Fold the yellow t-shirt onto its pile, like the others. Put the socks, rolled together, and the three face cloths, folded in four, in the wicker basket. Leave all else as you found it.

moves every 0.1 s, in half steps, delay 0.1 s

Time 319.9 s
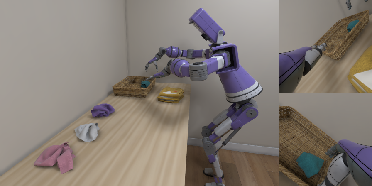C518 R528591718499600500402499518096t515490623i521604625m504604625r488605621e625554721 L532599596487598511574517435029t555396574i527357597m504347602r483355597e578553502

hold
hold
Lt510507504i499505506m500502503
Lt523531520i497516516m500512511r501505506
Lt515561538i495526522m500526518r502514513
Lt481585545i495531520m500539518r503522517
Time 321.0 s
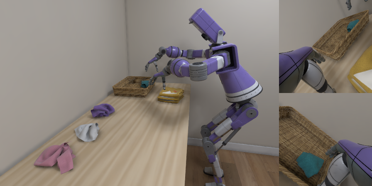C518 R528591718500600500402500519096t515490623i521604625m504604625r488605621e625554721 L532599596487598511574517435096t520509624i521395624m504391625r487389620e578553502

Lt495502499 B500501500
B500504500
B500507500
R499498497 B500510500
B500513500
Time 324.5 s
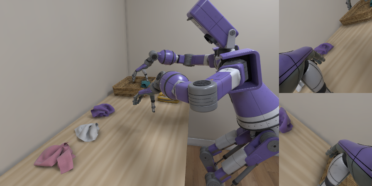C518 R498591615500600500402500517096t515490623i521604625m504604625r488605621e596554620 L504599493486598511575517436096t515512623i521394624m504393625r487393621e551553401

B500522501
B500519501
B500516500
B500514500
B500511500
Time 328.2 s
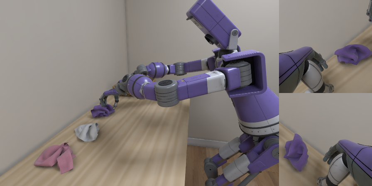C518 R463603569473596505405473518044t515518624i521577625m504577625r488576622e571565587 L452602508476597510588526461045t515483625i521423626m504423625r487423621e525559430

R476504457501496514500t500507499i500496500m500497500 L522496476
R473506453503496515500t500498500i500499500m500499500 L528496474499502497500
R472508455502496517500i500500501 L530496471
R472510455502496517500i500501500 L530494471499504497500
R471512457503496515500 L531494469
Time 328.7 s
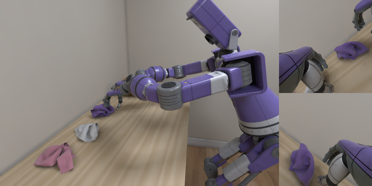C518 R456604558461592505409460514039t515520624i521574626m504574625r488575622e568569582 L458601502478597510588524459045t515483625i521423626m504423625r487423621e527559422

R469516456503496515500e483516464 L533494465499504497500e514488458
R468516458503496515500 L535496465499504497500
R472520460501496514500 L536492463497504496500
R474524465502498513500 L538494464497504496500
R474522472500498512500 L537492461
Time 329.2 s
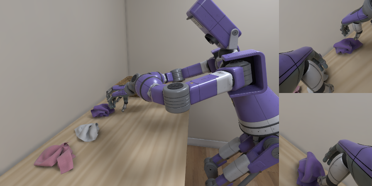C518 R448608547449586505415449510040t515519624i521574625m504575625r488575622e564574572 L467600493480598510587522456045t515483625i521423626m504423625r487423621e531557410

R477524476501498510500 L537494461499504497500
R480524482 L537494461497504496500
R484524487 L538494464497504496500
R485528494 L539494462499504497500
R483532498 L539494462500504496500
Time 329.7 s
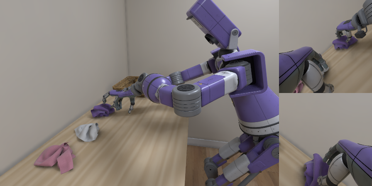C518 R443614542445583506417444508040t515519624i521574625m504575625r488575622e561578562 L477598483482598509586520453045t515483625i521423626m504423625r487423621e538556399

R481536501 L537494461498504495500e529482459
R483538502499500502500 L536494463
R486534504 L531494469499502497500
R491524504 L522496480499502497500
R495514502 L510498490
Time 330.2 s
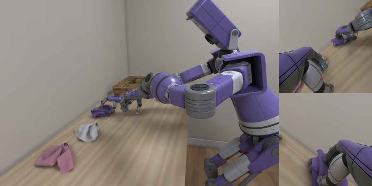C518 R438623543444583505418444508040t515519624i521574625m504575625r488575622e557578550 L487596474485598509585518451045t515483625i521423626m504423625r487423621e545553389

L502500496500502500500
L500500500
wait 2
Rt500503500i500498500m500498500r500497500
Rt500505500i500495500m500495500r500495500
hold
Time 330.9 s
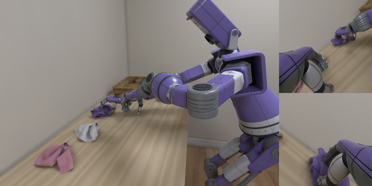C518 R438624543444583505418444509039t515520624i521574625m504574625r488575622e556577547 L487596473485598509585517450045t515483625i521423626m504423625r487423621e547552387

Rt500504500i500495500m500495500r500495500
Rt500504500i500496500m500495500r500495500
Ri500496500m500495500r500495500
Rt500504500i500495500m500495500r500495500
Rt500504500i500495500m500495500r500495500
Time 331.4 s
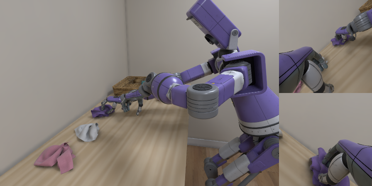C518 R438624543444583505418444509025t515526624i521566625m504566625r488567622e556577547 L487596473485598509585517450045t515483625i521423626m504423625r487423621e547552387

Rt500504500i500495500m500495500r500495500
Rt500504500i500495500m500495500r500495500
Rt500504500i500495500m500495500r500495500
Rt500504500i500495500m500495500r500495500
Rt500504500i500495500m500495500r500495500
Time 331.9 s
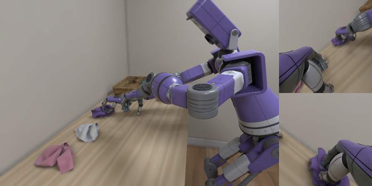C518 R438624543444583505418444509012t515532624i521559626m504558625r488559622e556577547 L487596473485598509585517450045t515483625i521423626m504423625r487423621e547552387

Rt500505500i500494500m500495500r500495500
Rt500505500i500494500m500495500r500495500
Rt500505500i500494499m500495500r500495500
Rt500506500i500493498m500494500r500495500
Rt500507499r500496500
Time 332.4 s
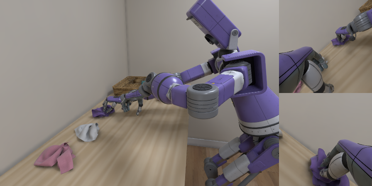C518 R438624543444583505418444509001t515536625i521553626m504552626r488551622e556577547 L487596473485598509585517450045t515483625i521423626m504423625r487423621e547552387

Rt500508497m500497498
Rt501516495i498490497m500495497
Rt501522492i498487495m501493496
Rt502523492i498486495
hold
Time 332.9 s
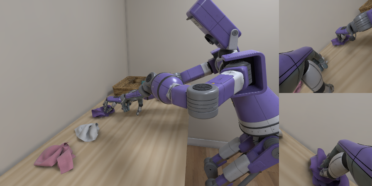C518 R438624543444583505418444509000t515536626i521550626m504550626r488547622e556577547 L487596473485598509585517450045t515483625i521423626m504423625r487423621e547552387

hold
hold
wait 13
R502492501
R504484500
R509474500501500498500
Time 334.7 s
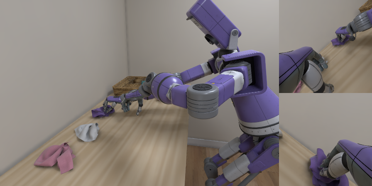C518 R438624543444583505418444508000t515537626i522551626m505550626r488547622e556578548 L487596473485598509585517450045t515483625i521423626m504423625r487423621e547552387

R513466498
R513464498
R513464498499500497500e507488538
R509470496e503484529
R506478497
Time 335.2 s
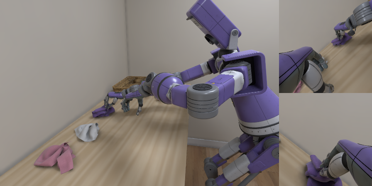C518 R441616542445583506417445508000t515537626i522551626m505550627r488547622e559578558 L487596473485598509585517450045t515483625i521423626m504423625r487423621e547552387

hold
R502494501
hold
R500500500
hold
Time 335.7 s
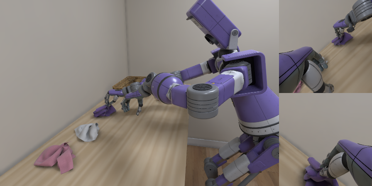C518 R442612542446584506417445508000t515537626i522551626m505550627r488547622e559576561 L487596473485598509585517450045t515483625i521423626m504423625r487423621e547552387

hold
hold
hold
R504484500 L501500498501498498500
R510466499 L501500498504498497500
R516446495499500497500 L502498496508498498500
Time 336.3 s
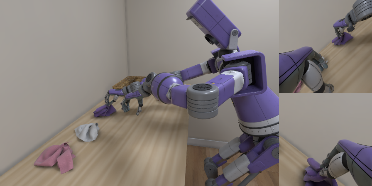C518 R443610542446584506417445508000t515537626i522551626m505550627r488547622e560576562 L487596473486599509585517450045t515483625i521423626m504423625r487423621e547552387

R522434494 L504498497512496495500
R527426492 L504498497513496493500
R529426493 L504498497512496495500
R532428492499500497500e506468535 L503498495514494496500
R533428490500500496500e507462533 L505500496515494494500
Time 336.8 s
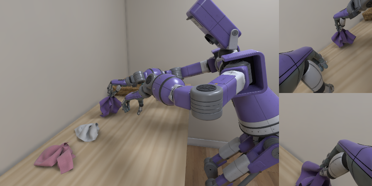C518 R449593540447584505416446509000t515537626i522551626m505550627r488547622e562572571 L488596472489598519587518455045t515483625i521423626m504423625r487423621e549552385

R535432490 L505500496515496493500
R538432489499500497500 L505498496515496493500
R540434490499500497500 L505498496515494494500
R541432488500500496500 L505500498515494493500
R542434489 L505500496517494493500
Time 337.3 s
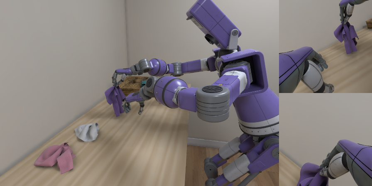C518 R459575538449586505415448509000t515537626i522551626m505550627r488547622e563564578 L490595472494595532591519462045t515483625i521423626m504423625r487423621e553553382

R545438488500500496500e506466519 L505498496517494493500
R548438487e506464519 L505498496517494493500
R551442487500500496500 L506498497518494492500
R553444486 L506500497518494492500
R555448487498500495500 L505500496518494492500
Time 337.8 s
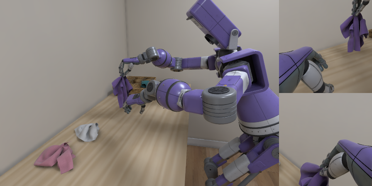C518 R472559534451587505413451509000t515537626i522551626m505550627r488547622e564556582 L491595471498589546594518470045t515483625i521423626m504423625r487423621e557553379

R559450484498500495500 L506500494518494492500
R562454482 L507500495520494493500
R565458481500500496500e504470509 L507500495520494493500
R565464481499500493500e503468506 L506500497521494491500
R565468481499500493500e503472506 L506500497521492491500
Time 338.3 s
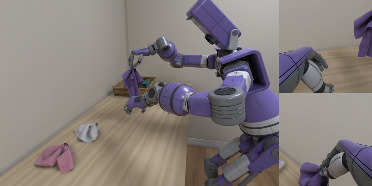C518 R488547530454589505412454509000t515537626i522551626m505550627r488547622e566549585 L493594471501579561596516478045t515483625i521423626m504423625r487423621e561553376

R565472481 L506500494518492492500
R554478484500500496500 L506500497515494493500
R539486487500500496500 L504498497512496495500
R521492491
L500502500
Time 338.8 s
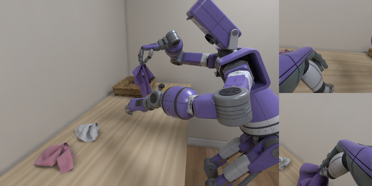C518 R502541526457590504410457509000t515537626i522551626m505550627r488547622e566544585 L494594470502570572598512485045t515483625i521423626m504423625r487423621e564552375

R500500500
hold
hold
hold
hold
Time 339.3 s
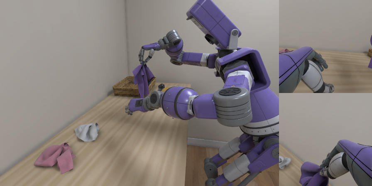C518 R502541526457590504410457509000t515537626i522551626m505550627r488547622e566544585 L494594470502570572598512485045t515483625i521423626m504423625r487423621e564552375

hold
hold
hold
hold
hold
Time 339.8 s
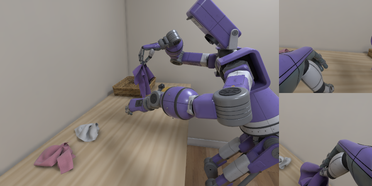C518 R502541526457590504410457509000t515537626i522551626m505550627r488547622e566544585 L494594470502570571598512485045t515483625i521423626m504423625r487423621e564552375

hold
hold
hold
hold
hold
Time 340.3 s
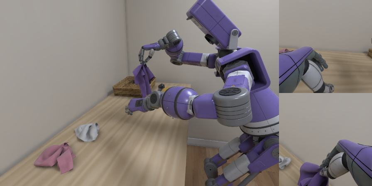C518 R502541526457590504410457509000t515537626i522551626m505550627r488547622e566544585 L494594470502570571598512485045t515483625i521423626m504423625r487423621e564552375

hold
hold
hold
hold
hold
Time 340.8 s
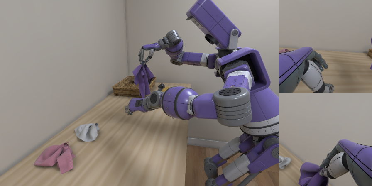C518 R502541526457590504410457509000t515537626i522551626m505550627r488547622e566544585 L494594470502570571598512485045t515483625i521423626m504423625r487423621e564552375

hold
hold
hold
hold
L500500509505504496500
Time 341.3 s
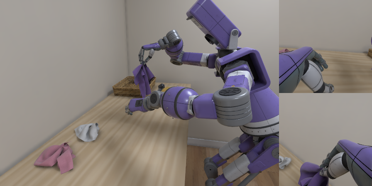C518 R502541526457590504410457509000t515537626i522551626m505550627r488547622e566544585 L494594470502570571598512485045t515483625i521423626m504423625r487423621e564552375

L498498517511508492500
L496498528516512491500
L494496536520514488500
L492496539523516487500
L492498539524518486500
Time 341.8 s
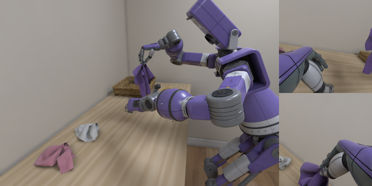C518 R502541526457590504410457509000t515537626i522551626m505550627r488547622e566544585 L494593477514560579597507477045t515483625i521423626m504423625r487423621e560554377

L492498539524518486500
L494496540524516486500
L494496540526516487500e476544532
L494496540526516487500e475546537
L494496540524516486500
